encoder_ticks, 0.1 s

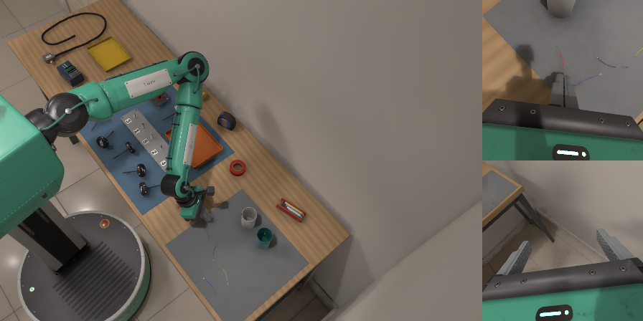R joints 0 39 10 125 -113 73 -17, 527 -314 206, 60 53 -60, 63 -78 -5, 110. L joints 55 77 -96 128 25 -65 -78, 438 405 36, 44 20 -88, 48 -88 4, 0. Torso joints 713. Camera 840 29 1389, -30 40 -87, 76 65 4
2051,2490,2164,3472,764,2877,1850,110,2675,2925,958,3500,2332,1312,1158,0,713

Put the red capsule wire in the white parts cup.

2051,2490,2164,3472,764,2877,1850,110,2725,2944,999,3480,2518,1306,1114,0,713
